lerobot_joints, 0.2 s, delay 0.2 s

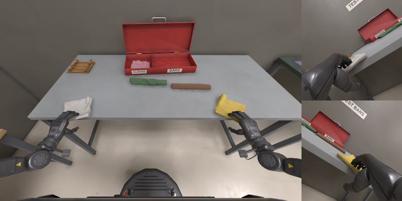R joints 65 89 -123 109 -78 -51 160, 386 -440 849, 68 7 -73, 73 0 68, 63, tips 15 8 125, 21 86 126, 4 86 125, -12 86 122, -27 89 109. L joints 65 87 -124 112 -73 -54 154, 388 410 849, 68 -7 -73, -73 0 -69, 62, tips 15 -9 125, 21 -85 125, 4 -86 126, -12 -85 121, -27 -87 110. Torso joints 310. Base. Head 0 49. Camera 80 0 1397, 64 0 -77, 0 -100 0
{"right_j1.pos": 64.8, "right_j2.pos": 89.3, "right_j3.pos": -122.8, "right_j4.pos": 108.9, "right_j5.pos": -77.6, "right_j6.pos": -51.3, "right_j7.pos": 159.8, "right_grip.pos": 65, "right_thumb_x.pos": 15.2, "right_thumb_y.pos": 8.1, "right_thumb_z.pos": 124.7, "right_index_x.pos": 20.9, "right_index_y.pos": 85.7, "right_index_z.pos": 125.5, "right_middle_x.pos": 4.5, "right_middle_y.pos": 85.7, "right_middle_z.pos": 125.3, "right_ring_x.pos": -12.4, "right_ring_y.pos": 86.0, "right_ring_z.pos": 121.7, "right_little_x.pos": -27.5, "right_little_y.pos": 88.5, "right_little_z.pos": 109.2, "left_j1.pos": 65.4, "left_j2.pos": 86.8, "left_j3.pos": -124.2, "left_j4.pos": 112.4, "left_j5.pos": -73.2, "left_j6.pos": -54.0, "left_j7.pos": 153.9, "left_grip.pos": 64, "left_thumb_x.pos": 15.0, "left_thumb_y.pos": -8.5, "left_thumb_z.pos": 124.6, "left_index_x.pos": 21.1, "left_index_y.pos": -85.3, "left_index_z.pos": 125.4, "left_middle_x.pos": 4.3, "left_middle_y.pos": -85.6, "left_middle_z.pos": 126.0, "left_ring_x.pos": -12.1, "left_ring_y.pos": -85.3, "left_ring_z.pos": 121.4, "left_little_x.pos": -27.0, "left_little_y.pos": -86.6, "left_little_z.pos": 109.9, "t1.pos": 310.2, "forward.pos": 0.0, "left.pos": 0.0, "turn_left.pos": 0.0, "pan.pos": 0.0, "tilt.pos": 48.6}

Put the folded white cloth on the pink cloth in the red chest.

{"right_j1.pos": 64.7, "right_j2.pos": 88.3, "right_j3.pos": -122.3, "right_j4.pos": 112.0, "right_j5.pos": -68.8, "right_j6.pos": -54.5, "right_j7.pos": 152.7, "right_grip.pos": 68, "right_thumb_x.pos": 15.1, "right_thumb_y.pos": 6.6, "right_thumb_z.pos": 124.7, "right_index_x.pos": 21.0, "right_index_y.pos": 87.0, "right_index_z.pos": 125.5, "right_middle_x.pos": 4.0, "right_middle_y.pos": 86.6, "right_middle_z.pos": 125.3, "right_ring_x.pos": -12.4, "right_ring_y.pos": 87.7, "right_ring_z.pos": 121.7, "right_little_x.pos": -27.4, "right_little_y.pos": 89.3, "right_little_z.pos": 109.1, "left_j1.pos": 65.3, "left_j2.pos": 86.5, "left_j3.pos": -123.8, "left_j4.pos": 114.0, "left_j5.pos": -68.7, "left_j6.pos": -55.5, "left_j7.pos": 150.3, "left_grip.pos": 66, "left_thumb_x.pos": 15.0, "left_thumb_y.pos": -6.8, "left_thumb_z.pos": 124.6, "left_index_x.pos": 20.6, "left_index_y.pos": -86.9, "left_index_z.pos": 125.4, "left_middle_x.pos": 3.7, "left_middle_y.pos": -85.2, "left_middle_z.pos": 124.9, "left_ring_x.pos": -12.1, "left_ring_y.pos": -86.5, "left_ring_z.pos": 121.4, "left_little_x.pos": -28.2, "left_little_y.pos": -88.8, "left_little_z.pos": 109.2, "t1.pos": 310.1, "forward.pos": 0.0, "left.pos": 0.0, "turn_left.pos": 0.0, "pan.pos": 0.0, "tilt.pos": 48.6}
